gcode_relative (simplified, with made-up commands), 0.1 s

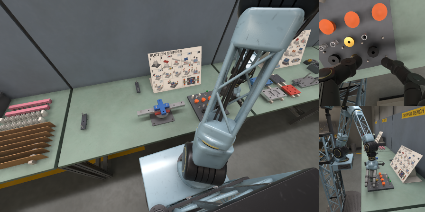R 375 -371 88, -1 -1 -100, -32 -95 1, 39, tips 0 -32 176, 30 125 156, 0 30 178, -30 124 157. Base. Head -17 54. Camera 10 182 755, 56 -17 -81, -29 -96 0

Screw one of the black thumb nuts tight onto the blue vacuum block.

G91 G1 X-0.3 Y-0.7 Z-3.8 A0.0 B0.0 C0.0 S39.1
